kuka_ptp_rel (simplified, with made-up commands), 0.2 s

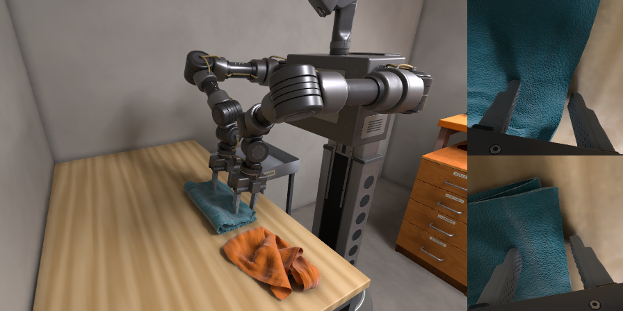R joints 98 11 -126 117 -58 -16 101, 447 -120 822, 15 0 -99, -99 -1 -15, 55. L joints 96 2 -120 109 -62 -13 -75, 449 48 823, 16 0 -99, -99 0 -16, 55. Torso joints 717. Base. Camera 828 667 1320, -44 -81 -39, -88 48 0

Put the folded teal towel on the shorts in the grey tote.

R: PTP_REL {A1 -0.32, A2 -0.07, A3 -0.10, A4 -0.29, A5 0.09, A6 -0.18, A7 -0.19}
L: PTP_REL {A1 -0.30, A2 0.06, A3 -0.18, A4 -0.10, A5 0.13, A6 -0.29, A7 -0.16}
